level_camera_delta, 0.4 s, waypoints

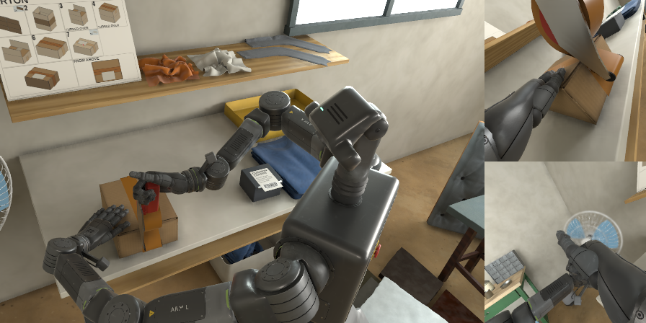R -177 688 709, -43 27 -86, -89 -29 35, 0, tips 68 93 80, 22 44 72, 5 40 70, -11 40 71, -28 47 81. L -296 957 828, 13 90 42, -28 44 -85, 30, tips 55 -104 74, 27 -144 96, 4 -154 102, -18 -145 97, -40 -123 85. Base. Camera 1805, 6 60 80, 99 -10 0

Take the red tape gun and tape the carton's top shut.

R495504509501500500500t496502500i500500497m500501495r499501495l500499497 L501505499498501500498t500500500i500501502m501505505r501501501l500500500 B500500500
